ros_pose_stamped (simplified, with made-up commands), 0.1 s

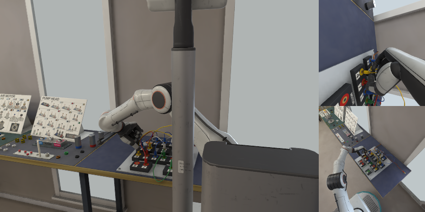R 550 506 920, 26 -59 -77, 91 41 0, 8, tips 24 45 155, 25 88 157, 9 61 103, -14 58 91, -31 57 81. Base. Camera -566 71 1477, 93 26 -26, 27 -96 -2
pose: {position: {x: 0.5503, y: 0.5065, z: 0.9205}, orientation: {x: 0.511, y: 0.789, z: -0.187, w: 0.285}}
gripper: {position: 0.0077}
thumb: {thumb_x: 0.0242, thumb_y: 0.0455, thumb_z: 0.1546}
index: {index_x: 0.0249, index_y: 0.0880, index_z: 0.1569}
middle: {middle_x: 0.0089, middle_y: 0.0611, middle_z: 0.1034}
ring: {ring_x: -0.0139, ring_y: 0.0582, ring_z: 0.0908}
little: {little_x: -0.0309, little_y: 0.0570, little_z: 0.0811}
base: {forward: 0.0000, left: 0.0000, turn_left: 0.000}

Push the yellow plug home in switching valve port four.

pose: {position: {x: 0.5500, y: 0.5065, z: 0.9208}, orientation: {x: 0.513, y: 0.789, z: -0.186, w: 0.283}}
gripper: {position: 0.0073}
thumb: {thumb_x: 0.0242, thumb_y: 0.0449, thumb_z: 0.1547}
index: {index_x: 0.0246, index_y: 0.0881, index_z: 0.1567}
middle: {middle_x: 0.0090, middle_y: 0.0621, middle_z: 0.1057}
ring: {ring_x: -0.0139, ring_y: 0.0571, ring_z: 0.0933}
little: {little_x: -0.0307, little_y: 0.0559, little_z: 0.0837}
